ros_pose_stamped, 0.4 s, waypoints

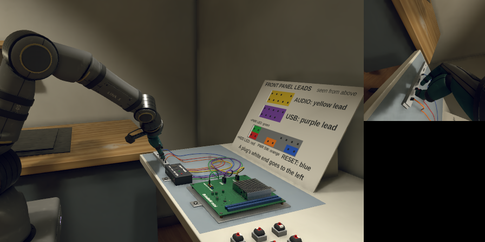R 496 207 812, 39 -3 -92, 11 99 2, 6, tips 12 26 104, 13 53 105, 5 37 62. Base. Camera 256 -660 1108, 33 92 -20, 94 -34 -2
pose: {position: {x: 0.4956, y: 0.2072, z: 0.8116}, orientation: {x: 0.058, y: 0.979, z: -0.002, w: 0.198}}
gripper: {position: 0.0061}
thumb: {thumb_x: 0.0125, thumb_y: 0.0261, thumb_z: 0.1044}
index: {index_x: 0.0127, index_y: 0.0527, index_z: 0.1055}
middle: {middle_x: 0.0054, middle_y: 0.0369, middle_z: 0.0620}
base: {forward: 0.0000, left: 0.0000, turn_left: 0.000}

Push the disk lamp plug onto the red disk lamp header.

pose: {position: {x: 0.4993, y: 0.2066, z: 0.8036}, orientation: {x: 0.059, y: 0.978, z: -0.002, w: 0.198}}
thumb: {thumb_x: 0.0123, thumb_y: 0.0258, thumb_z: 0.1045}
index: {index_x: 0.0126, index_y: 0.0534, index_z: 0.1059}
middle: {middle_x: 0.0054, middle_y: 0.0365, middle_z: 0.0613}
